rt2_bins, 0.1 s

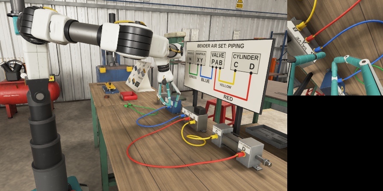R 603 -299 103, 27 3 -96, -28 96 -4, 17, tips 0 -35 199, 4 0 197, -5 1 198. Camera -57 -1014 419, 54 80 -27, 83 -56 0

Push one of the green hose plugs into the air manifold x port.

0 126 146 129 126 131 152 252 128 128 128 128 128 128 128 128 128
